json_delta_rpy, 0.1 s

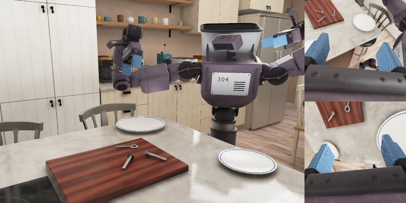R 538 -458 307, 47 6 -88, -68 -61 -40, 94. L 436 116 418, 17 -94 -31, -98 -17 -2, 94. Camera 1564 -174 405, -96 -18 -22, -18 98 0

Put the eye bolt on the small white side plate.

{"right": {"position": {"x": 13.8, "y": 2.1, "z": -11.1}, "rotation": {"roll": 0.6, "pitch": 1.6, "yaw": -1.5}}, "left": {"position": {"x": 0.0, "y": 0.1, "z": 0.0}}}
